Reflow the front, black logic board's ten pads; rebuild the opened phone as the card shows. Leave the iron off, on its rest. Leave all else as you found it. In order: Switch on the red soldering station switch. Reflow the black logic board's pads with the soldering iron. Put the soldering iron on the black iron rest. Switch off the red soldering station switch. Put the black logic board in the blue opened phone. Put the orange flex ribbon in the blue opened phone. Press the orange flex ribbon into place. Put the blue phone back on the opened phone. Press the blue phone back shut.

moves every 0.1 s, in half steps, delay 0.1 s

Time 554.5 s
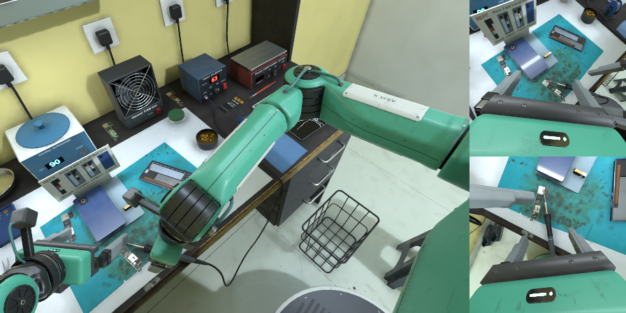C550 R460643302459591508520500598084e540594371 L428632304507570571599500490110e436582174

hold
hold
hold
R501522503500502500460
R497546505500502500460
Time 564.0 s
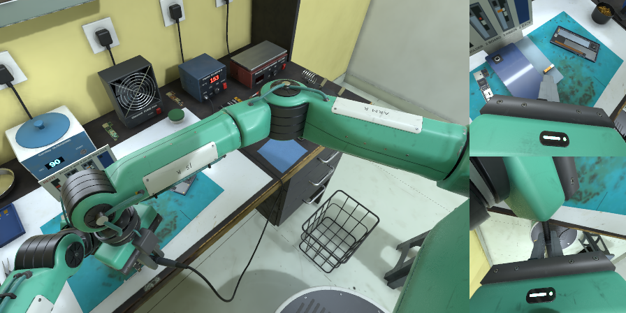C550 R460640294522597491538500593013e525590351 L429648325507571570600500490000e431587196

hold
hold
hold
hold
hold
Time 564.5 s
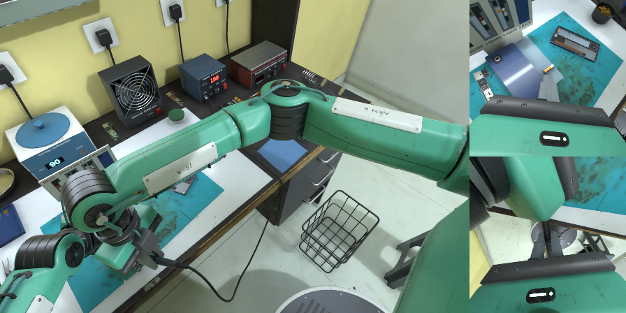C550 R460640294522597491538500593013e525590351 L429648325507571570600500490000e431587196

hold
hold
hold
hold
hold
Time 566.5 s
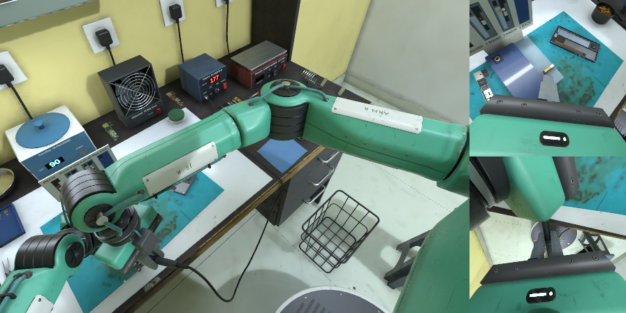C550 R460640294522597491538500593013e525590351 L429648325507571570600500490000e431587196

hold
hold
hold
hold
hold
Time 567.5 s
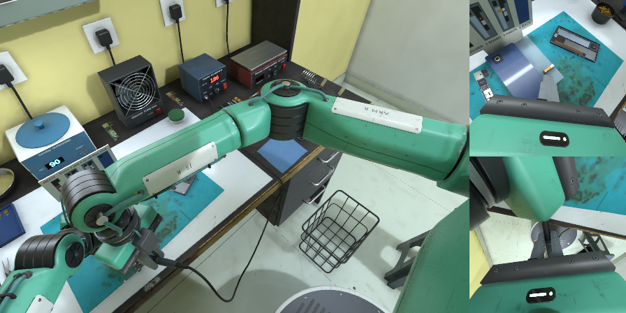C550 R460640294522597491538500593013e525590351 L429648325507571570600500490000e431587196

hold
hold
hold
hold
hold
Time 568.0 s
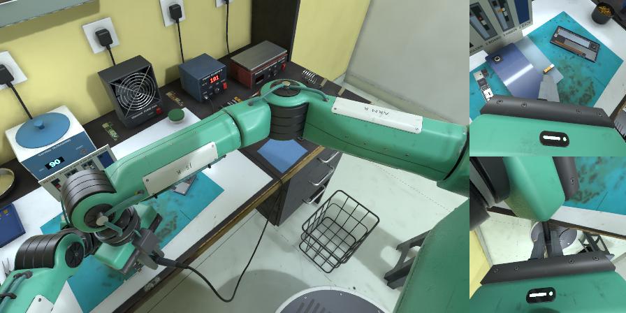C550 R460640294522597491538500593013e525590351 L429648325507571570600500490000e431587196

hold
hold
hold
hold
hold
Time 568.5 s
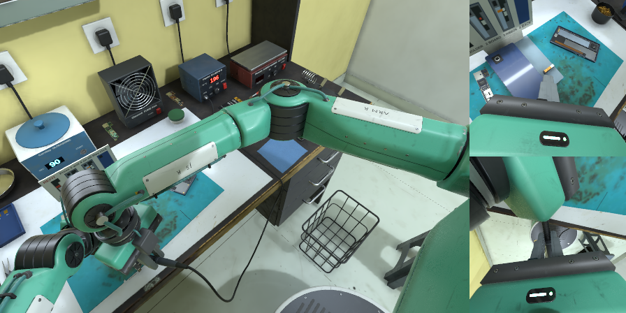C550 R460640294522597491538500593013e525590351 L429648325507571570600500490000e431587196

hold
hold
hold
hold
hold
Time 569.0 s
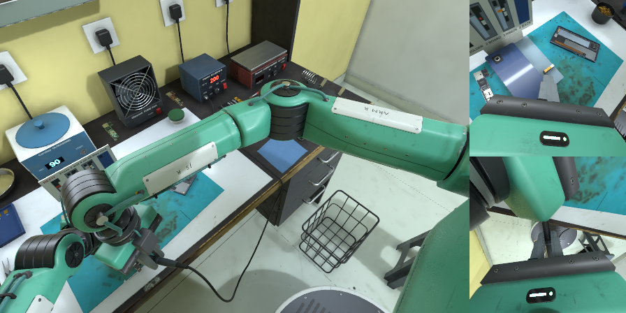C550 R460640294522597491538500593013e525590351 L429648325507571570600500490000e431587196

hold
hold
hold
hold
hold
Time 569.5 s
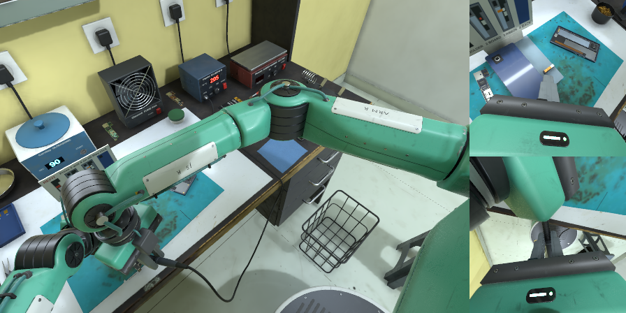C550 R460640294522597491538500593013e525590351 L429648325507571570600500490000e431587196

hold
hold
hold
hold
hold
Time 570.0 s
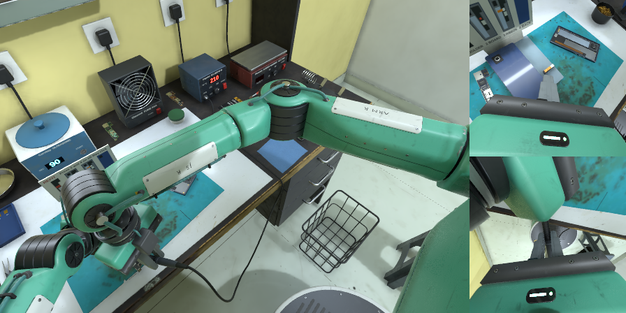C550 R460640294522597491538500593013e525590351 L429648325507571570600500490000e431587196

hold
hold
hold
hold
hold
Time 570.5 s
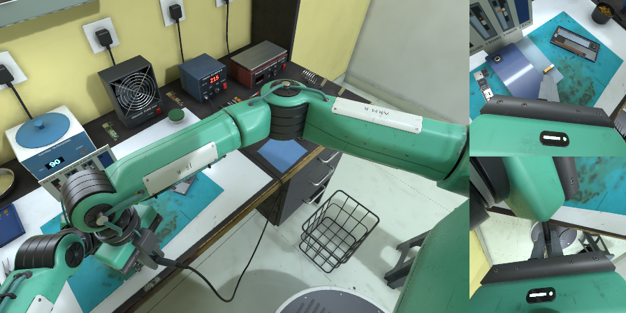C550 R460640294522597491538500593013e525590351 L429648325507571570600500490000e431587196

hold
hold
hold
hold
hold
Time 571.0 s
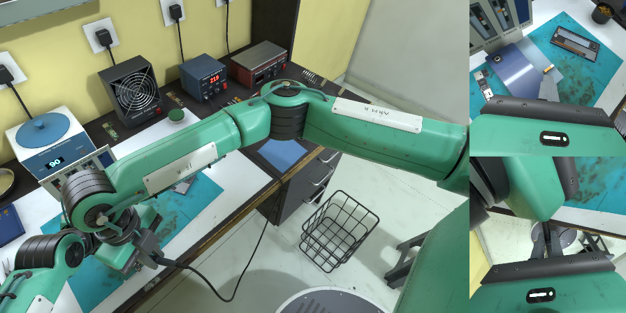C550 R460640294522597491538500593013e525590351 L429648325507571570600500490000e431587196

hold
hold
hold
hold
hold
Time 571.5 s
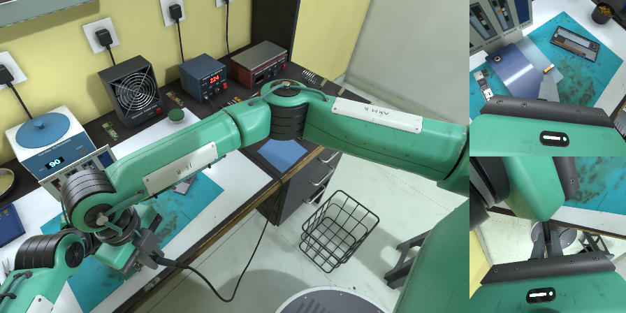C550 R460640294522597491538500593013e525590351 L429648325507571570600500490000e431587196

hold
hold
hold
hold
hold
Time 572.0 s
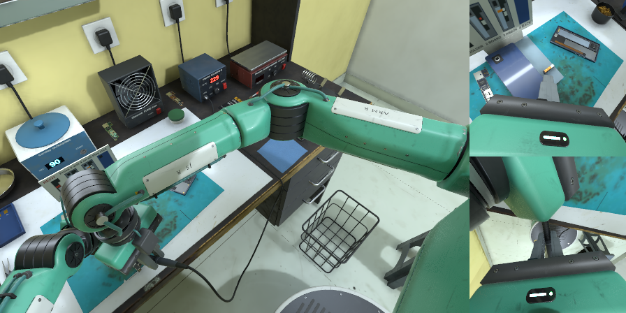C550 R460640294522597491538500593013e525590351 L429648325507571570600500490000e431587196

hold
hold
hold
hold
hold
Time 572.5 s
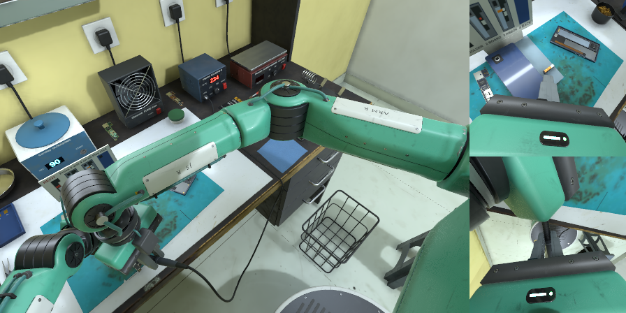C550 R460640294522597491538500593013e525590351 L429648325507571570600500490000e431587196

hold
hold
hold
hold
hold
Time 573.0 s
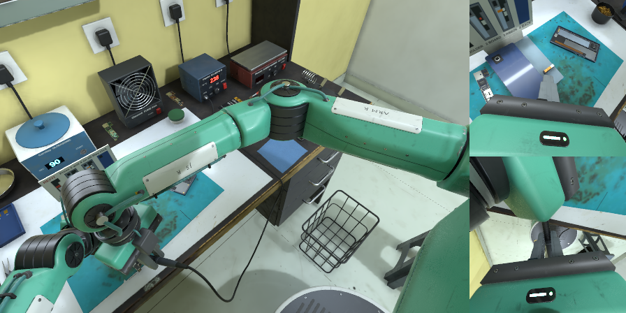C550 R460640294522597491538500593013e525590351 L429648325507571570600500490000e431587196

hold
hold
hold
hold
hold
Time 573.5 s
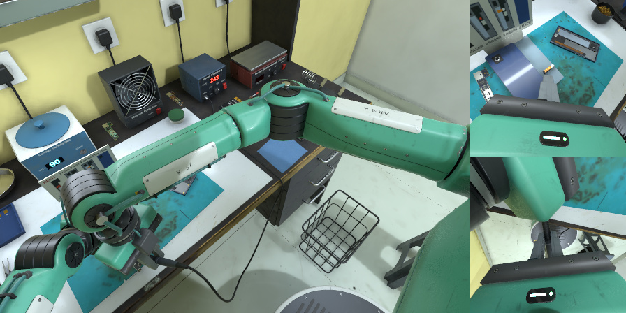C550 R460640294522597491538500593013e525590351 L429648325507571570600500490000e431587196

hold
hold
hold
hold
hold
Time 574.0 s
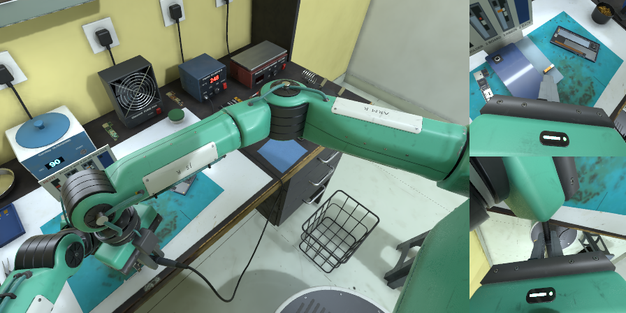C550 R460640294522597491538500593013e525590351 L429648325507571570600500490000e431587196

hold
hold
hold
hold
hold
